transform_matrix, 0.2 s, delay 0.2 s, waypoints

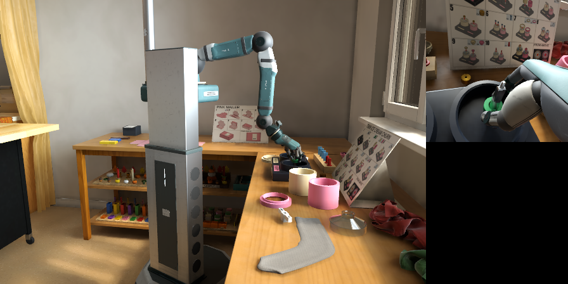R 257 -458 843, 44 -7 -90, -20 -98 -2, 16, tips 15 25 124, 15 66 125, 7 45 64. Base. Camera -1209 -1071 1224, 78 59 -19, 60 -80 -1
matrix: 0.877 -0.200 0.437 0.257 -0.188 -0.980 -0.071 -0.458 0.442 -0.020 -0.897 0.843; gripper: 0.016; thumb: 0.015 0.025 0.124; index: 0.015 0.066 0.125; middle: 0.007 0.045 0.064
base: 0.000 0.000 0.000

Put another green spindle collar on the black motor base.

matrix: 0.877 -0.202 0.435 0.257 -0.189 -0.979 -0.074 -0.458 0.441 -0.018 -0.897 0.811; gripper: 0.001; thumb: 0.017 0.032 0.123; index: 0.016 0.059 0.124; middle: 0.007 0.045 0.063
base: -0.001 0.000 -0.001
